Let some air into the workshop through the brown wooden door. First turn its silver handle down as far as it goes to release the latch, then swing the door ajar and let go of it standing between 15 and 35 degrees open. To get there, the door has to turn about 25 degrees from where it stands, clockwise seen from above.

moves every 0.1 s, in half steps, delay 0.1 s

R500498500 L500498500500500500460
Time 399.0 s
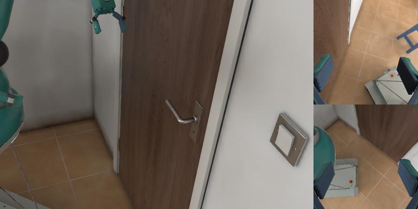C538 R416640429531563571591502459096e335608422 L470660557534565432420482443096e383607577

L504500490507510495460
L510504477519528491460
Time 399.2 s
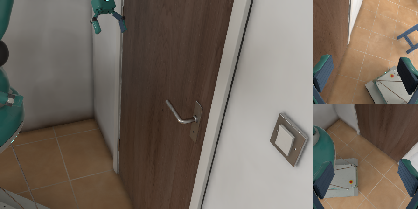C538 R416640429531563572591502459096e335609422 L470661557534566432419483443096e383607577

L520508461531546485500
L529512448539562479466
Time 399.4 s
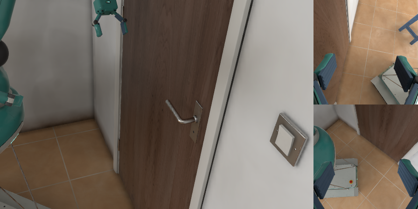C538 R416640429531563571591502459096e335609422 L472661553528570435412492454083e385608577

L532514439543572477500
L531512436543576477500
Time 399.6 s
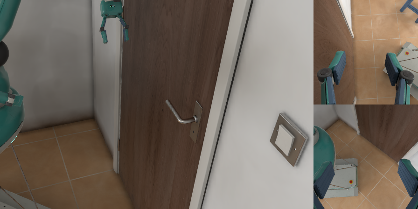C538 R416640429531563571591502459096e335609422 L475663547518578440403505478056e392610576

L530510435542578476500
L530510435539578476500
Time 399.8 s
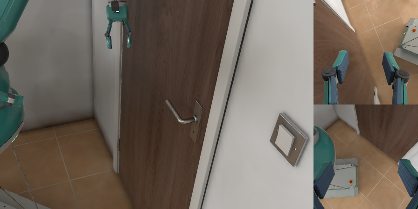C538 R416640429531563571591502459096e335609422 L479665540509586450402515509055e400612573

L531512436537578477500
L531512436539578479500
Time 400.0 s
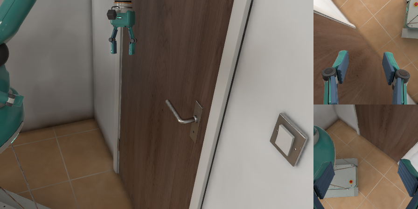C538 R416640429531563571591502459096e335609422 L482666534504591459408519533055e407615567

L531510436539578479500
L533510438537578480500
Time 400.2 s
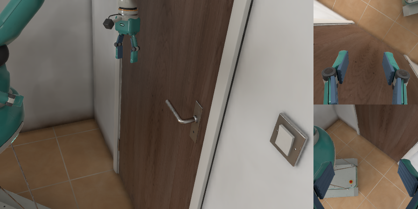C538 R416640429531563571591502459096e335609422 L486668526501597476429518568055e414618560

L533510441539578481500
L533510441540578483500
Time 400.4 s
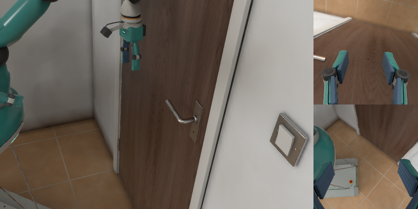C538 R416640429531563571591502459096e335609422 L490669519503599489454511588055e420621551

L534512439542578484500
L536512441543578486500
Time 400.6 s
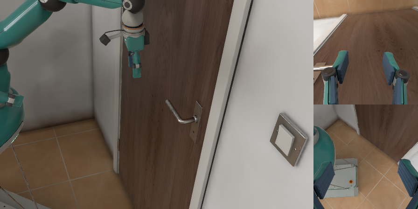C538 R416640429531563571591502459096e335609422 L494670512508600504483498598055e424625542

L537514445545578484500
L538514448546576485500
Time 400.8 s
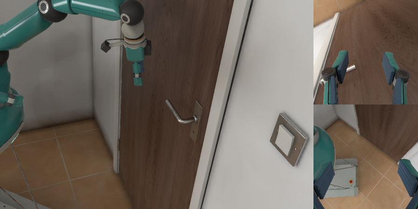C538 R416640429531563571591502459096e335609422 L498672505517597516512481598055e426629532

L539514449549574485500
L540516450552574485500
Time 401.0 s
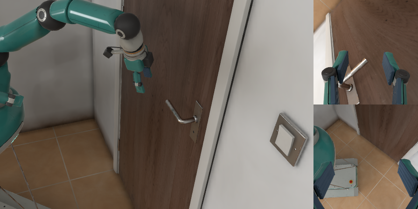C538 R416640429531563571591502459096e335609422 L502674500528592527537463585055e427633525

L539518457550566487500
L535516465543556488500
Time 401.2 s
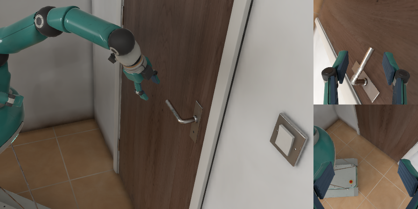C538 R416640429531563571591502459096e335609422 L507676494541584535556446563055e426635519

L529512475536542490500
L521510484527530492500
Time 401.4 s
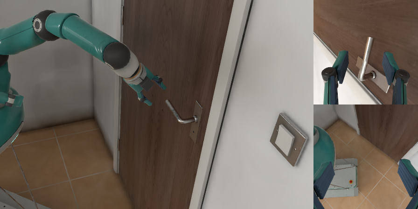C538 R416640429531563571591502459096e335609422 L510678491550578538562437547055e426637516

L511504491515518495500
L503500497506508497500
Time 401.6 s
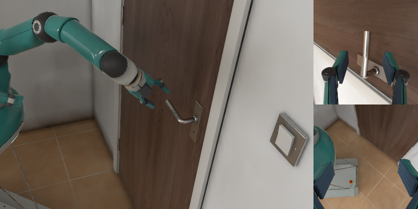C538 R416640429531563571591502459096e335609422 L512680489557571540565430530055e426638514

hold
hold
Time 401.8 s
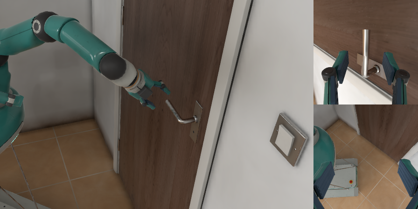C538 R416640429531563571591502459096e335609422 L513680489559570540565429527055e425637514

hold
hold
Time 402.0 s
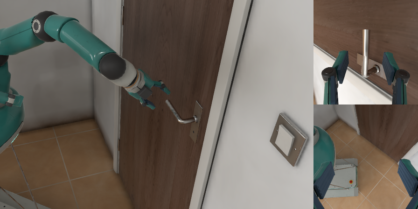C538 R416640429531563572591502459096e335609422 L513680489559570540565429527055e425637514

L499496501
L497494503
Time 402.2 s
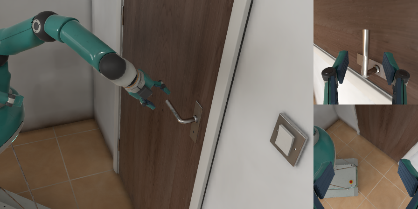C538 R416640429531563572591502459096e335609422 L513680489559570540565429528055e425637514

hold
hold
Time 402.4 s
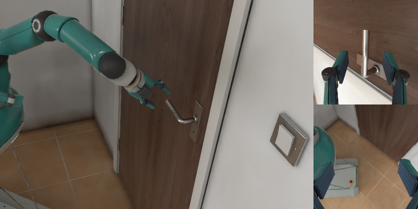C538 R416640429531563572591502459096e335609422 L513679489559570540565429528055e425637515

L501500501
L513514509
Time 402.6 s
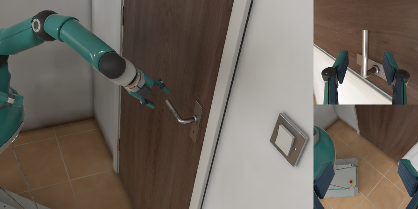C538 R416640429531563572591502459096e335609422 L513679489559570540565429528055e425637515

L526528519
L536540525
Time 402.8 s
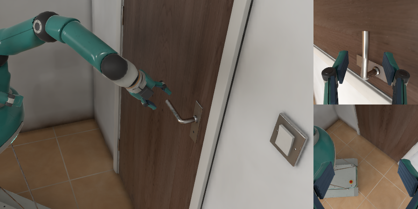C538 R416640429531563572591502459096e335609422 L514681490559570540565429528055e426638515

L538544527
L532538524
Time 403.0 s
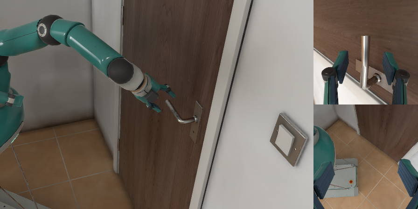C538 R416640429531563571591502459096e335609422 L519687493559570540565430528055e428641515

L525528517
L518518513
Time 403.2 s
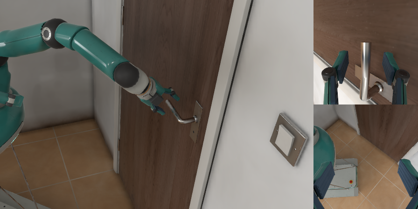C538 R416640429531563571591502459096e335609422 L522690495559570540565430528055e431644516

L510512510
L504504504
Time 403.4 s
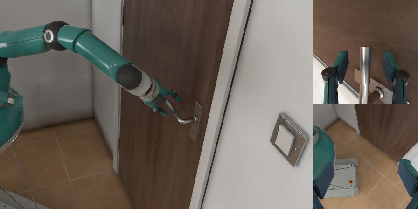C538 R416640429531563571591502459096e335609422 L524693497559570540565429528055e432646517

hold
hold
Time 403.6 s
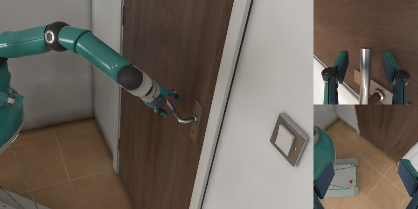C538 R416640429531563571591502459096e335609422 L525694497559570540565429528055e433646517

hold
hold
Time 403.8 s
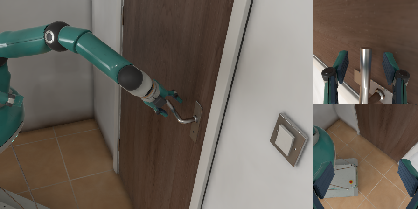C538 R416640429531563572591502459096e335609422 L525694497559570540565429528055e433646517

L501498501500500500460
L503500503500500500460
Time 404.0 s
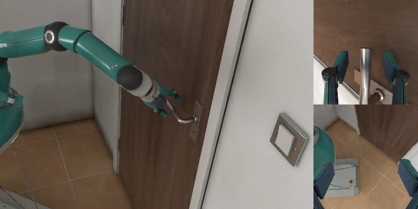C538 R416640429531563572591502459096e335609422 L525694497559570540565429528055e433646517

L500500503500500500460
L499500501500500500460
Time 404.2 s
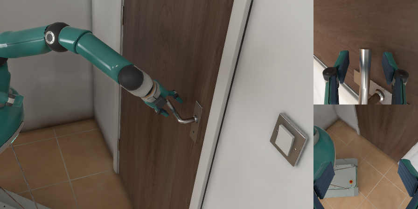C538 R416640429531563572591502459096e335609422 L525694497559570540565429528049e433647517

L499498501500500500460
L500498500500500500470
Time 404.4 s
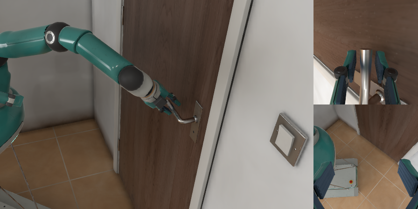C538 R416640429531563572591502459096e335609422 L525694497559570540565429528023e433647517

L500500500496500499500
L499504499493502496500
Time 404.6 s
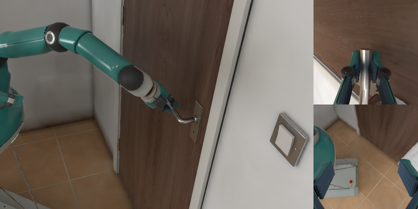C538 R416640429531563572591502459096e335609422 L525694498559570540565430528015e433647517

L499512499487502493500
L500522497480500492500
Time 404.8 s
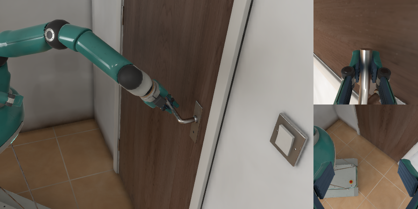C538 R416640429531563572591502459096e335609422 L525695497561570537564429530015e433645518

L504528496474500490500
L504532493471500490500
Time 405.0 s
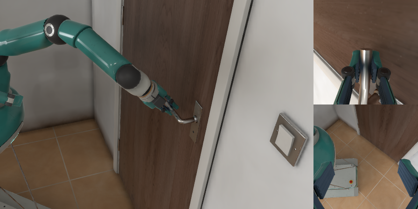C538 R416640429531563572591502459096e335609422 L525697497563571531561430536014e432643521

R500498500 L504532490470500488500
L505534488470500488500
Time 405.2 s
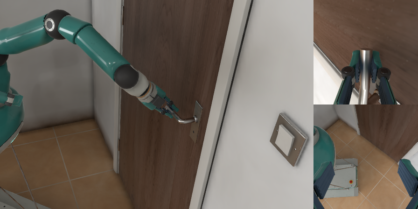C538 R416640429531563571591502459096e335609422 L525699497566571524558431544014e432640524

L505534486470502488500
L508534483470502488500
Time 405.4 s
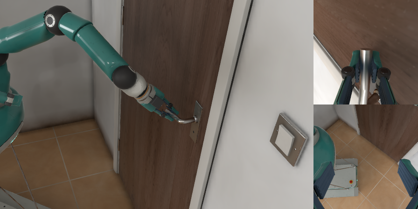C538 R416640429531563571591502459096e335608422 L526701496569570518555433550014e432638527

L508534480470502488500
L509534478471502490500
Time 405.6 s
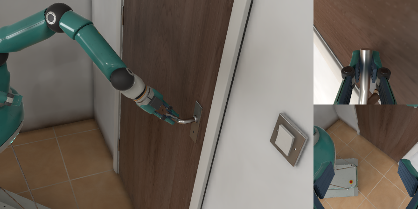C538 R416640430531563571591502459096e335608422 L526704494574567508551437559014e432637530

L509530478473502491500
L509528478479502494500
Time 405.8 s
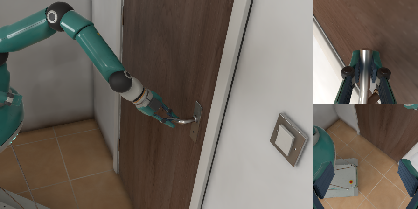C538 R416640430531563571591502459096e335608422 L527706493576565502549441564014e432637532

L508524480484502496500
L506520481489502498500
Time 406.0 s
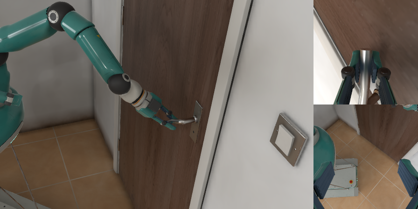C538 R416639430531563571591502459096e335608422 L527708492579562496546446570014e432637533

hold
hold
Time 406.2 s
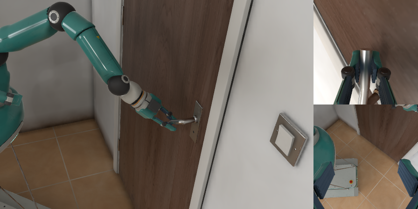C538 R416639430531563571591502459096e335608422 L528709491579560494545447572014e433638533

hold
L491514483499506501500
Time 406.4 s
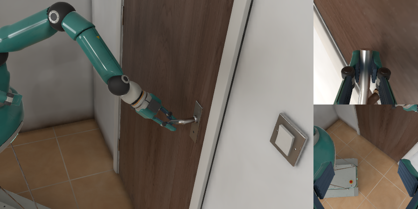C538 R416639430531563571591502459096e335608422 L528709491579560495545447572014e433638533

L474512478500508503500
L449510475506512505500
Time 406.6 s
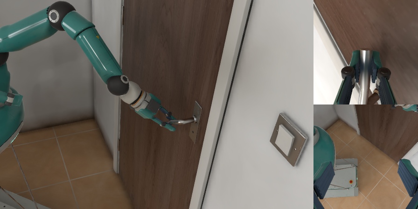C538 R416640430531563571591502459096e335608422 L527709491580560494546447571014e432637533

L433504476513514509500
L419496482523516510500
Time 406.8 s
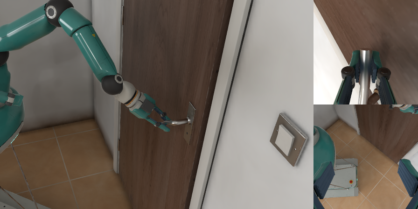C538 R416640430531563571591502459096e335609422 L520708490578561492549446568014e431634534

L415490486532516513500
L413486491534516513500
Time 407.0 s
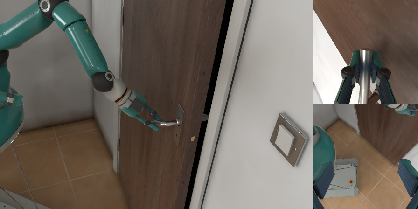C538 R416640430531563571591502459096e335609422 L511706489576565494555441559014e427629535

L415484495536516511500
L416482496537516510500
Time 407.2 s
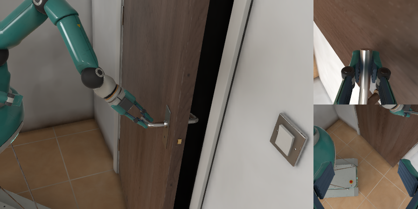C538 R416640430531563571591502459096e335609422 L504704489574568497559438551014e422625535

L419480499536514508500
L422480499534514507500
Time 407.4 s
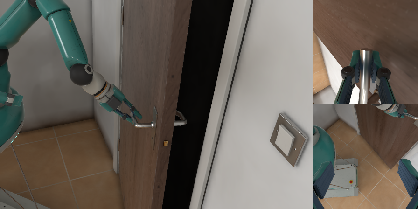C538 R416640429531563572591502459096e335609422 L493701489571570504565433536014e417620535

L426480500533514506500
L431484498526512505500
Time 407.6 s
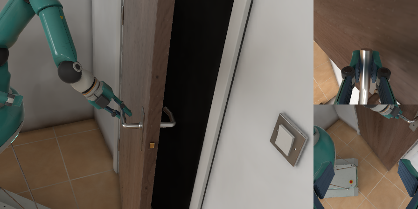C538 R416640429531563572591502459096e335609422 L485698489570571509568430524014e413617534

L435488500521512503500
L439492501514510502500
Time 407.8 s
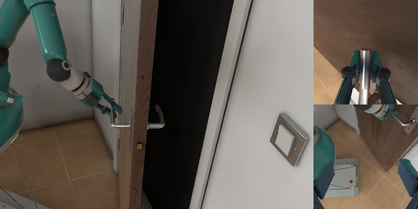C538 R416640429531563572591502459096e335609422 L479696489570571511569429516014e409614534

L445494501511510502500
L450498501507508501500
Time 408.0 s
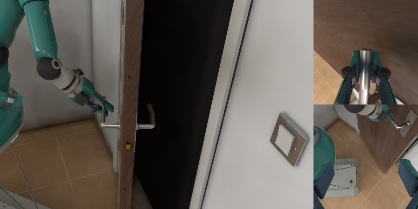C538 R416640429531563572591502459096e335609422 L471695489570570512570429508014e406612535

L456500500504508501500
L463500501504506501500
